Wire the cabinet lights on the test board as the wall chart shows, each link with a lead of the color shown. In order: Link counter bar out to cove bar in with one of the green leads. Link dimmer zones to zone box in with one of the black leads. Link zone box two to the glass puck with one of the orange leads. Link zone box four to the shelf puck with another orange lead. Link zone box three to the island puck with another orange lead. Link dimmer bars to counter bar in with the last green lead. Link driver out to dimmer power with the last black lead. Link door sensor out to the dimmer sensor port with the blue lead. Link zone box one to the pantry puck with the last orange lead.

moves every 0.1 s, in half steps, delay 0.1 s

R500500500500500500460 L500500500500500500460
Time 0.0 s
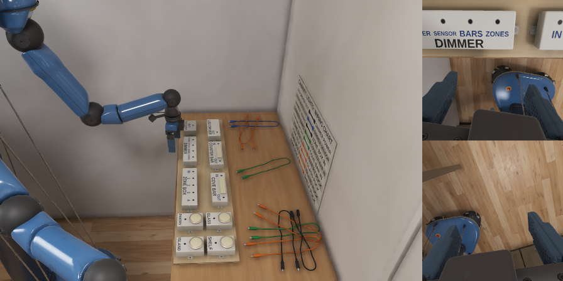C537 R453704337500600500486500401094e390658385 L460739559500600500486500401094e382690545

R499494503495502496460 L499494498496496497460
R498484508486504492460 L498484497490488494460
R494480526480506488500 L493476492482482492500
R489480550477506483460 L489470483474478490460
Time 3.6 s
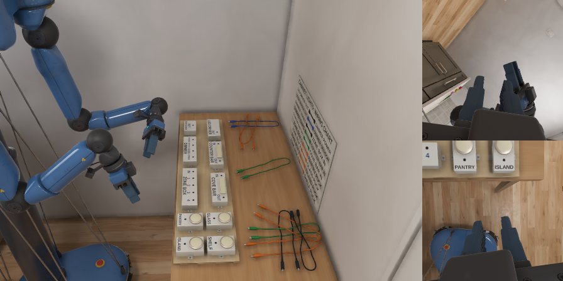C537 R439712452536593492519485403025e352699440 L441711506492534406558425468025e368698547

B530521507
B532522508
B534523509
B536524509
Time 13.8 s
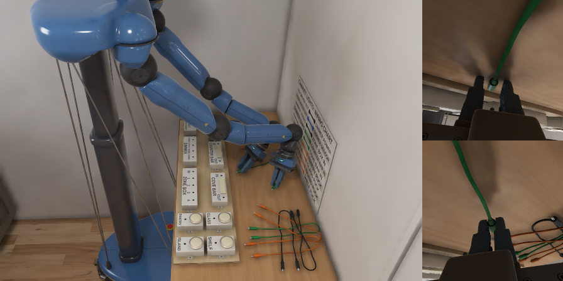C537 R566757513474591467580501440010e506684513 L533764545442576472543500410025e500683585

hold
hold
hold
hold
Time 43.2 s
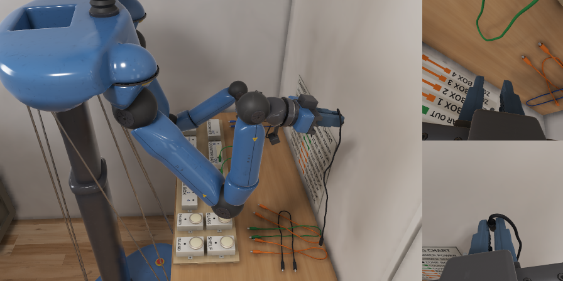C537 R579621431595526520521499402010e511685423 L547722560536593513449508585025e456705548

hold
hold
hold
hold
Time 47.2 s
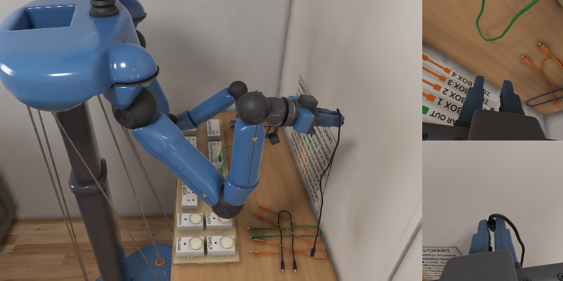C537 R579621431595526520521499402010e511685423 L547722560536593513449508585025e456705548

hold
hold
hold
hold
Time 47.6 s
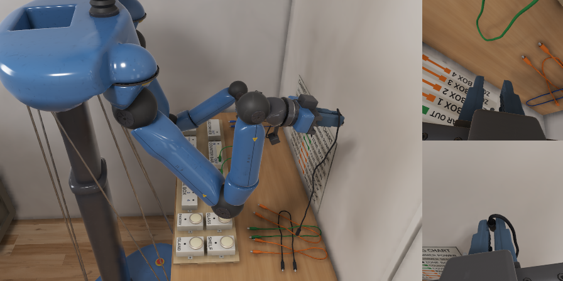C537 R579621431595526520521499402010e511685423 L547722560536593513449508585025e456705548

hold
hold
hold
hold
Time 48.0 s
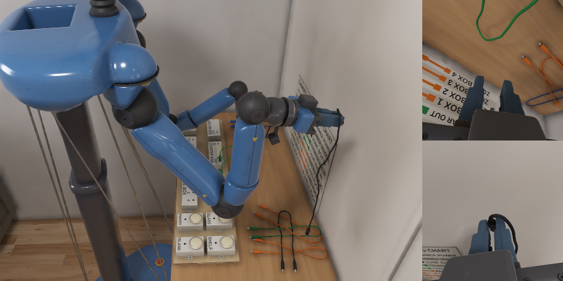C537 R579621431595526520521499402010e511685423 L547722560536593513449508585025e456705548

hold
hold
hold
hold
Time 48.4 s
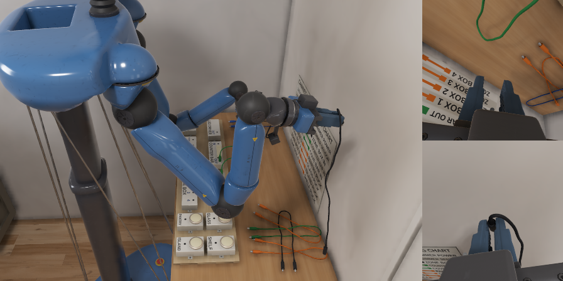C537 R579621431595526520521499402010e511685423 L547722560536593513449508585025e456705548

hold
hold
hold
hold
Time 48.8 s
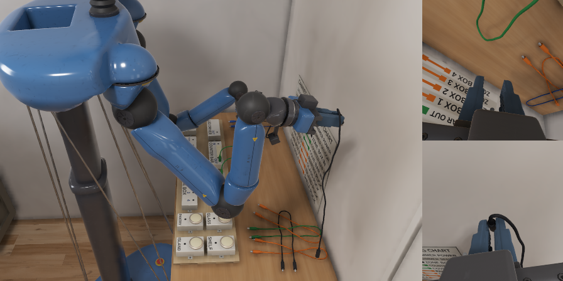C537 R579621431595526520521499402010e511685423 L547722560536593513449508585025e456705548

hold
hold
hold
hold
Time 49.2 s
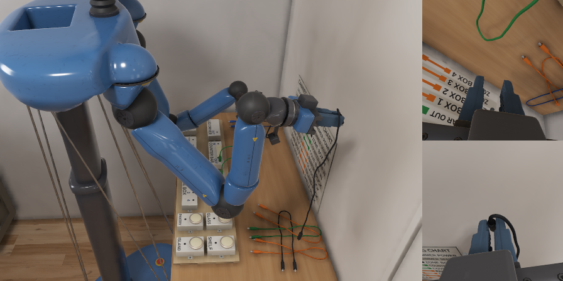C537 R579621431595526520521499402010e511685423 L547722560536593513449508585025e456705548

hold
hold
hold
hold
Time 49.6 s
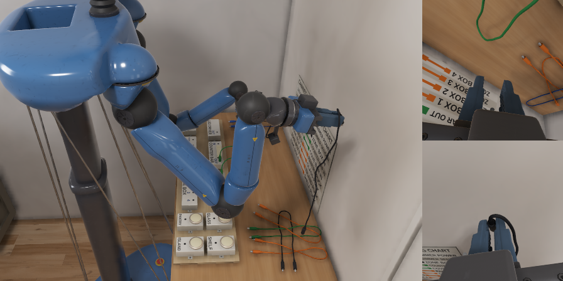C537 R579621431595526520521499402010e511685423 L547722560536593513449508585025e456705548

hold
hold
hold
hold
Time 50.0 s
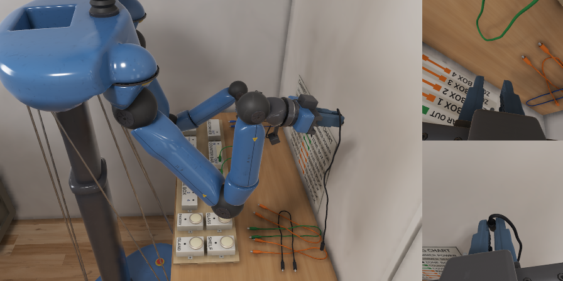C537 R579621431595526520521499402010e511685423 L547722560536593513449508585025e456705548

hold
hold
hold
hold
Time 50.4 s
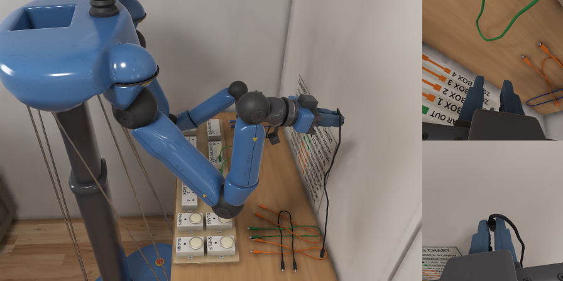C537 R579621431595526520521499402010e511685423 L547722560536593513449508585025e456705548

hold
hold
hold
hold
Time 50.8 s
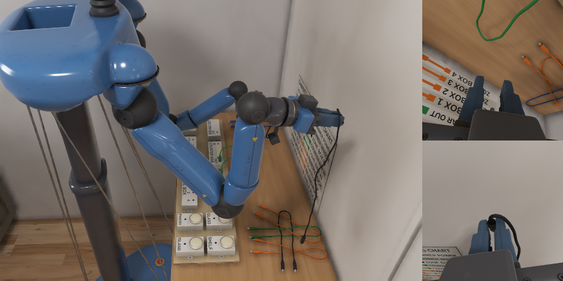C537 R579621431595526520521499402010e511685423 L547722560536593513449508585025e456705548

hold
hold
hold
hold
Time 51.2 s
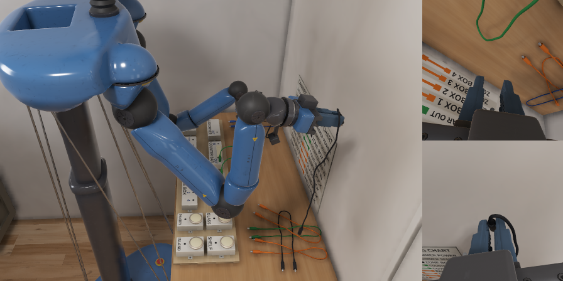C537 R579621431595526520521499402010e511685423 L547722560536593513449508585025e456705548

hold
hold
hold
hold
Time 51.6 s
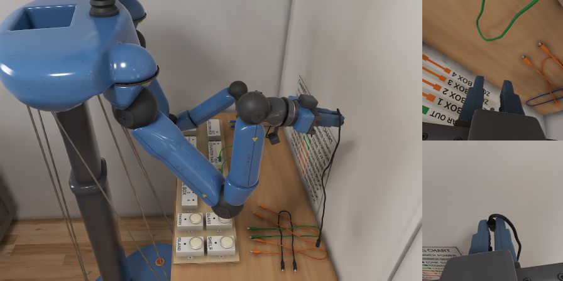C537 R579621431595526520521499402010e511685423 L547722560536593513449508585025e456705548

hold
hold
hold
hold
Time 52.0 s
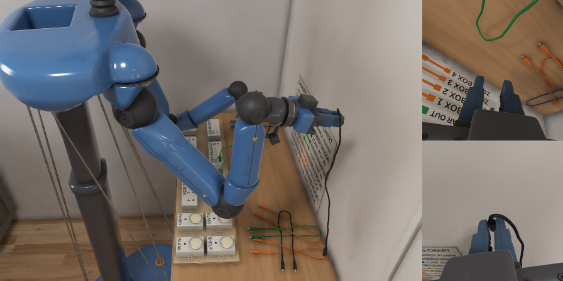C537 R579621431595526520521499402010e511685423 L547722560536593513449508585025e456705548

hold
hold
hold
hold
